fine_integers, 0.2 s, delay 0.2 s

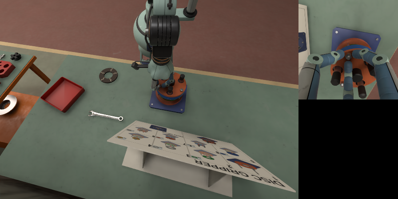R 470 -13 124, 0 0 -100, -85 53 0, 19, tips 0 -17 146, 16 9 146, -15 9 147. Base. Camera 806 -47 614, -48 -2 -88, 1 100 -2
47018,-1317,12352,15166,-27448,27,1910,0,-1746,14638,1552,868,14623,-1502,878,14668,0,0,0

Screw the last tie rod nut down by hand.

47017,-1294,12191,15364,-27346,-12,768,0,-1312,14620,937,552,14604,-1020,589,14561,15,-20,-1
